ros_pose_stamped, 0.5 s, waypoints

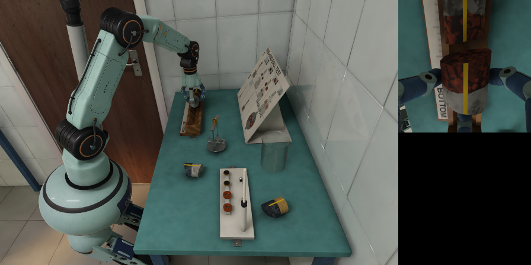R 292 421 915, -1 0 -100, 87 -50 -1, 42, tips 0 -33 146, 30 18 147, -16 9 143. Base. Camera 440 -637 1545, -10 79 -61, 99 6 -9
pose: {position: {x: 0.2917, y: 0.4210, z: 0.9149}, orientation: {x: -0.866, y: -0.500, z: 0.004, w: 0.002}}
gripper: {position: 0.0417}
thumb: {thumb_x: 0.0000, thumb_y: -0.0334, thumb_z: 0.1463}
index: {index_x: 0.0296, index_y: 0.0178, index_z: 0.1465}
middle: {middle_x: -0.0160, middle_y: 0.0094, middle_z: 0.1426}
base: {forward: 0.0000, left: 0.0000, turn_left: 0.000}

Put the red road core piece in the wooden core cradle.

pose: {position: {x: 0.2892, y: 0.4246, z: 0.8750}, orientation: {x: -0.866, y: -0.500, z: 0.003, w: 0.003}}
gripper: {position: 0.0264}
thumb: {thumb_x: 0.0000, thumb_y: -0.0136, thumb_z: 0.1393}
index: {index_x: 0.0106, index_y: -0.0043, index_z: 0.1363}
middle: {middle_x: -0.0128, middle_y: 0.0057, middle_z: 0.1406}
base: {forward: 0.0001, left: -0.0001, turn_left: 0.000}
